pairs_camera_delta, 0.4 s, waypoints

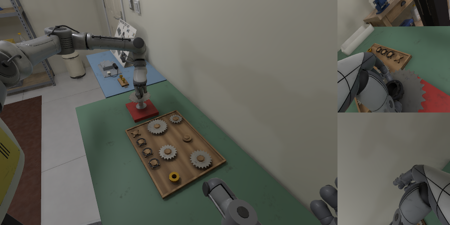R 97 65 146, -11 -61 78, 95 15 26, 104, tips 9 -10 133, 25 112 135, 7 113 135, -11 113 131. L -152 -89 967, 2 77 63, -10 -63 77, 27, tips 14 -19 122, 18 -76 122, 7 -48 71, -11 -45 64. Base. Camera 654, -3 -77 -64

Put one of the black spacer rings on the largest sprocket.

R: position x=+0 y=+0 z=+0 rotation rx=+0.1 ry=+0.1 rz=-0.1 | L: position x=+0 y=-4 z=-4 rotation rx=+0.1 ry=-0.1 rz=+0.1 grip=-1 thumb thumb_x=+0 thumb_y=-1 thumb_z=+0 index index_x=+0 index_y=+1 index_z=+0 middle middle_x=+0 middle_y=+0 middle_z=+1 ring ring_x=+0 ring_y=+1 ring_z=+0 | base forward=+0 left=-1 turn_left=+0.0
